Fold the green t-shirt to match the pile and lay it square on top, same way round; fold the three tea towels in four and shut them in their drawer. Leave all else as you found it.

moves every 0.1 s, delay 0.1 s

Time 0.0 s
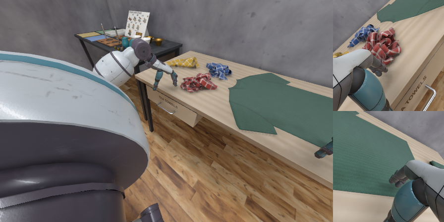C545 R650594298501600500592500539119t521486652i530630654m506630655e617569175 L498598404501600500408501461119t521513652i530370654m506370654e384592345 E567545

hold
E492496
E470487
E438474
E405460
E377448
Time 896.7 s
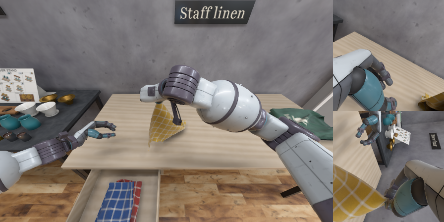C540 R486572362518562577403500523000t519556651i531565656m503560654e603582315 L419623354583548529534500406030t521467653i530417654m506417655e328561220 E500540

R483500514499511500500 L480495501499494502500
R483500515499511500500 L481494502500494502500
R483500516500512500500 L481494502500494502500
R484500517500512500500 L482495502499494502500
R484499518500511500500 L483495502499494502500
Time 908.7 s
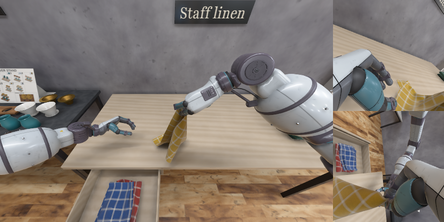C540 R517572339459575552421499439000t518556651i531564656m503561654e643585281 L447629360589544487486500401030t521467653i530417654m506417655e336568253 E500540

R511500500500494500500 L508500497
R507500501500496500500 L505501498
R503500501 L502500499
hold
R500500500500500499500
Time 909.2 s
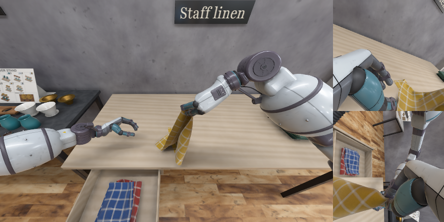C540 R522572339455574550426500433000t518556651i531565656m503561655e644585279 L450628359589544487486500401030t521467653i530417654m506417655e336568253 E500540

hold
hold
hold
hold
hold
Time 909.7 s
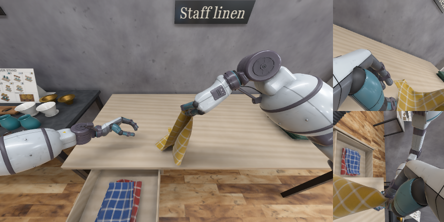C540 R522572339455574550426500433000t518556651i531565656m503561655e644585279 L450628359589544487486500401030t521467653i530417654m506417655e336568253 E500540

hold
hold
hold
hold
hold
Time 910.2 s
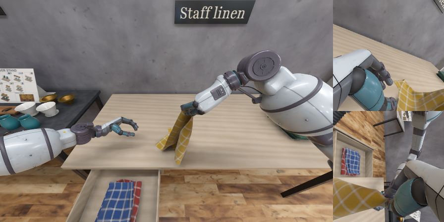C540 R522572339455574550426500433000t518556651i531565656m503561655e644585279 L450628359589544487486500401030t521467653i530417655m506417655e336568253 E500540

hold
hold
hold
hold
hold
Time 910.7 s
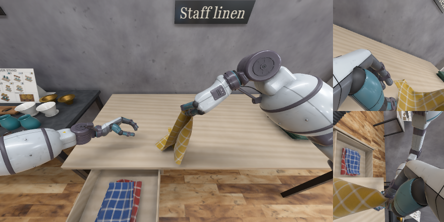C540 R522572339455574550426500433000t518556651i531565656m503561655e644585279 L450628359589544487486500401030t521467653i530417654m506417655e336568253 E500540

hold
hold
hold
hold
hold
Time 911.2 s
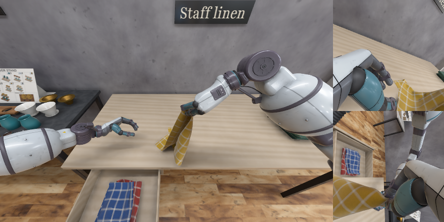C540 R522572339455574550426500433000t518556651i531565656m503561655e644585279 L450628359589544487486500401030t521467653i530417654m506417655e336568253 E500540

hold
hold
hold
hold
hold
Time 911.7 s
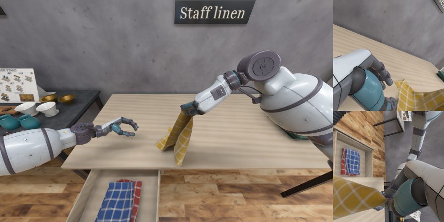C540 R522572339455574550426500433000t518556651i531565656m503561655e644585279 L450628359589544487486500401030t521467653i530417654m506417655e336568253 E500540

hold
hold
hold
hold
hold
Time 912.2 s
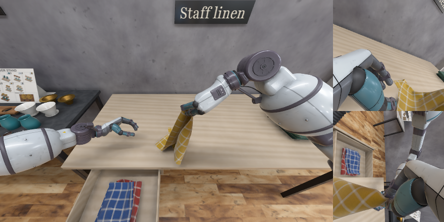C540 R522572339455574550426500433000t518556651i531565656m503561655e644585279 L450628359589544487486500401030t521467653i530417655m506417655e336568253 E500540

hold
hold
hold
hold
hold
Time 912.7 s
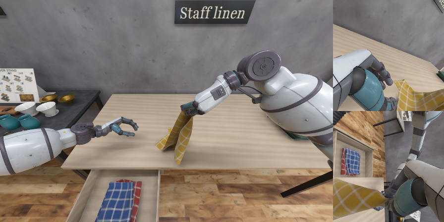C540 R522572339455574550426500433000t518556651i531565656m503561655e644585279 L450628359589544487486500401030t521467653i530417654m506417655e336568253 E500540

hold
hold
hold
hold
hold
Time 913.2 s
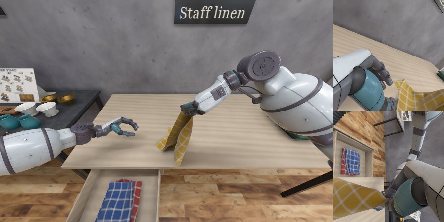C540 R522572339455574550426500433000t518556651i531565656m503561655e644585279 L450628359589544487486500401030t521467653i530417654m506417655e336568253 E500540

hold
hold
hold
hold
hold
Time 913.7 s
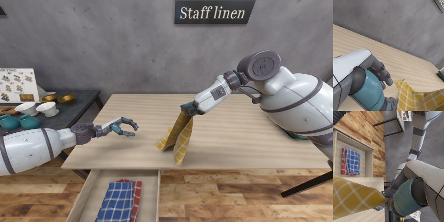C540 R522572339455574550426500433000t518556651i531565656m503561655e644585279 L450628359589544487486500401030t521467653i530417654m506417655e336568253 E500540

hold
hold
hold
hold
hold
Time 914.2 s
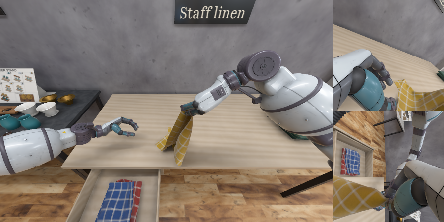C540 R522572339455574550426500433000t518556651i531565656m503561655e644585279 L450628359589544487486500401030t521467653i530417654m506417655e336568253 E500540

hold
L503501497500501500500t500498500i500501500m500502500
L506502493500503500500t500497500
L510502489500506500500t501491498i500505499m500503499
L513502487500508500500t500498500i500501500m500501500
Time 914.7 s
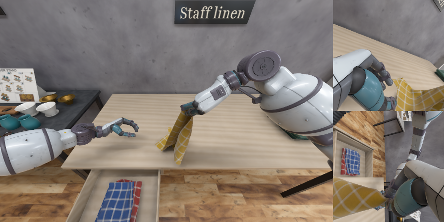C540 R522572339455574550426500433000t518556651i531565656m503561655e644585280 L453629356588544483481500402024t522463653i530419654m506419655e336568254 E500540

L515503486500508500500t500502500
L516503485500509499500t499504501m500499500
L517503486500510499500
L517504487499510500500
L518503488499509500500
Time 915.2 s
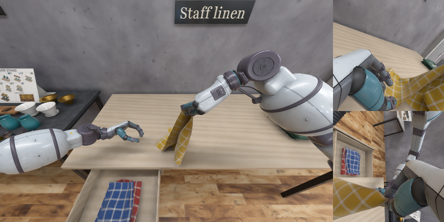C540 R522572339455574550426500433000t518556651i531565656m503561655e644585280 L461631348585543469465500406026t521465653i530419654m506419654e338571258 E500540

L519503489500509500500
L519503489500510500500
L519503491500510499500
L521503492500509499500
L521504493500509500500
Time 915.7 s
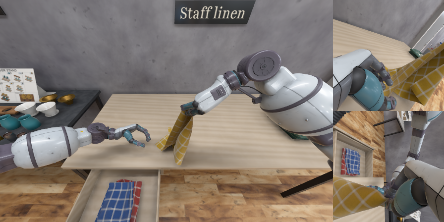C540 R522572339455574550426500433000t518556651i531565656m503561655e644585279 L471633342578542455450500414026t521465653i530419654m506418654e343574266 E500540

L522503494500510500500
L523503494500510500500
L523504495500509501500
L523503496500509501500
L523502496500509500500
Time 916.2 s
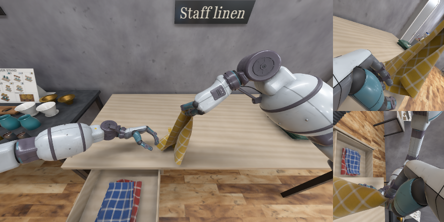C540 R522572339455574550426500433000t518556651i531565656m503561655e644585280 L483634338569543441435500424026t521465653i530419654m506418654e350578277 E500540

L523502496500508500500
L522502497
L522501497
L522501498500500500500
L523501499
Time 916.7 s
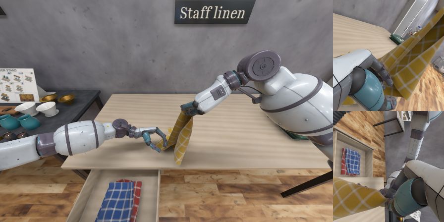C540 R522572339455574550426500433000t518556651i531565656m503561655e644585280 L495635336564543436430500429026t521465653i530419654m506418654e357580285 E500540

L523501501
R500500500 L523501502e513497516
L521501503e512492518
L518500502e511490517
L513501501e509492513
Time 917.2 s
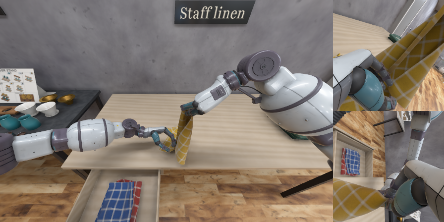C540 R522572339455574550426500433000t518556651i531565656m503561655e644585279 L507636337564542436430500429026t521465653i530419654m506418654e364579294 E500540

L509499502e506493509
L504500501
hold
hold
hold
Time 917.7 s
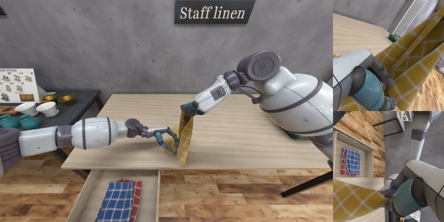C540 R522572339455574550426500433000t518556651i531565656m503561655e644585279 L509636338564543437430500429026t521465653i530419654m506418654e366577296 E500540

hold
hold
hold
hold
hold
hold
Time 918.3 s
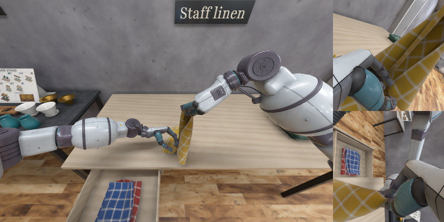C540 R522572339455574550426500433000t518556651i531565656m503561655e644585279 L509636338564543437430500429026t521465653i530419654m506418654e366577296 E500540

hold
L494499499500499500500t500502500i500498500m500498500
L486499498500498500500
R500498501500501500500 L477498497500497500500
R501497502500502500500 L471497496500496500500
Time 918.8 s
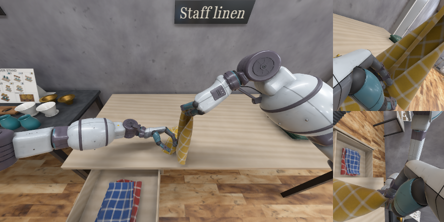C540 R522572339456574550425500433000t518556651i531565656m503561655e644585279 L504635337566543438432500427030t521467653i530417654m506417654e361576292 E500540

R502496504 L468497496499495500500
R503495505500502500500 L466496496499494499500
R503494506500504501500 L465496498500493500500
R503491506501506501500 L465494499500492500500
R505485508501509500500 L465492501500490500500
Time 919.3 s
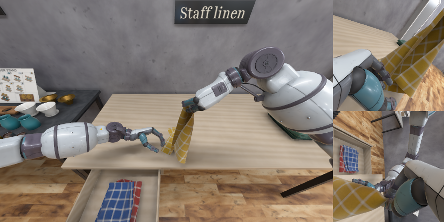C540 R523568342458574553421500438000t518556651i531565656m503561655e644583279 L486633336573543447441500419030t521467653i530417654m506417654e348572277 E500540

R507478511502511500500e506484501 L465492501500488501500
R508471514502512501500 L464492502500488501500
R509467516502512501500 L465491502500488501500
R510466518502512501500 L466491503501488501500
R510467518503512501500 L468491504501488501500
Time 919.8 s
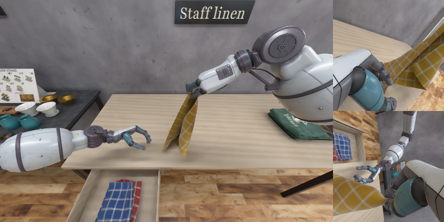C540 R528553350470572563410500456000t518556651i531565656m503561655e646575283 L467628338583545465461500408030t521467653i530417654m506417654e337564259 E500540

R509470518503512501500 L470493502500488501500
R509473518503512501500 L473494501500488501500
R508476519502513501500 L475494501500489501500
R507478519502513500500 L476494501500490501500
R507478520502513500500 L477495501500491501500
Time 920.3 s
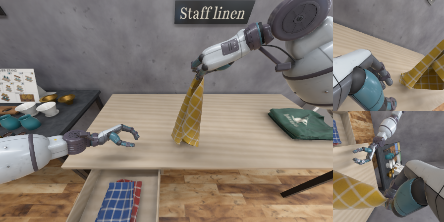C540 R533539360484569570403500478000t518556651i531565656m503561655e644567288 L453625340587546484482500402030t521467653i530417654m506417654e331558244 E500540

R508478520503513500500 L479496501500491501500
R508479520503513500500 L480496500500491501500
R508481520502513500500 L480496500500490501500
R508482521502513500500 L481497500500490501500
R507483521502512499500 L483497501500491501500
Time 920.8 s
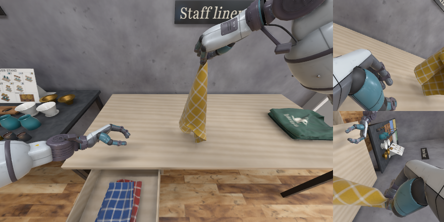C540 R539528372501567574400500501000t518556651i531565656m503561655e641560293 L442623341588548499499499400030t521467653i530417654m506416654e329554234 E500540

R506487518502511499500 L486498500500493501500
R505491514502509500500 L490498500500494501500
R505493512502507500500 L492498500500494501500
R504494510501506500500 L493498500500495501500
R503496507501505500500e499493502 L495499499500497500500
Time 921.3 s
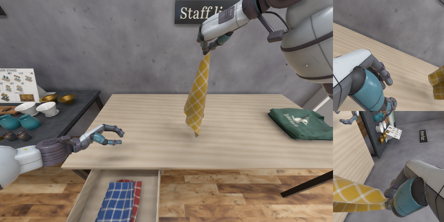C540 R542522379512565575401500517000t518556651i531565656m503561655e638556298 L436622341586550509511499401030t521467653i530417654m506416654e327551228 E500540

R502498506501504500500 L496499500501497500500
R502498505501504500500 L496499499
R501499505501504500500 L496498500500497500500
R502498506501503499500 L496499501500497500500
R502498506500503500500 L496499500501497500500
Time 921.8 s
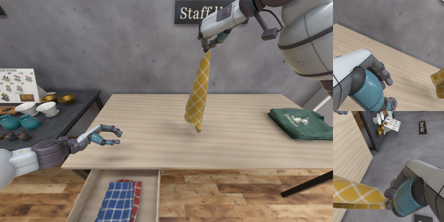C540 R543521383518564574403500523000t518556651i531565656m503561655e637554299 L434621342586550513516499401030t521467653i530417654m506416654e327551225 E500540

R503498507500504500500 L496499500500497500500
R504498510501507500500 L493499499500496501500
R505497514502509499500 L491497500500495501500
R505497515501509499500 L492498499500495500500
R505498514501508499500 L493498500500495500500
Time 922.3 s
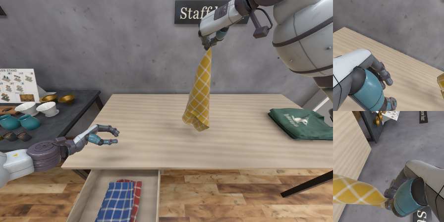C540 R546520389527564572406500535000t518556651i531565656m503561655e635552301 L430620342584551520523499403030t521467653i530417654m506416654e327547223 E500540

R504498512501508500500 L493498500500495501500
R505498513501508500500 L492498499500495501500
R507498516502510499500 L491497498500494501500
R508498519502512499500 L490497498500493501500
R508498520502513499500 L491498498500493501500
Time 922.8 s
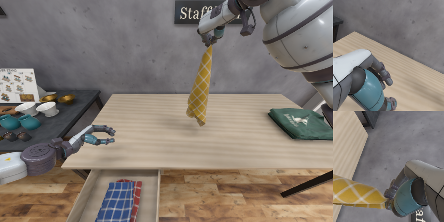C540 R550519397540562567414500551000t518556651i531565656m503561655e631550305 L425619342580552529534500406030t521467653i530417654m506416654e327542222 E500540

R508499520502513499500 L493499499500493501500
R508500520502513499500 L496499499499494501500
R509501519502512499500 L498500499499495501500
R510504515501511498500
R510506512501509498500
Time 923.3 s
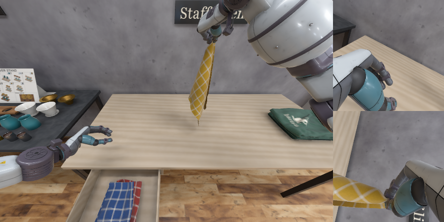C540 R555519406555560558428500569000t518556651i531565656m503561655e625548310 L423619341577553536543500410030t521467653i530417654m506416654e327540221 E500540

R509505509501507499500
R506504505501505500500
R502502502
hold
hold
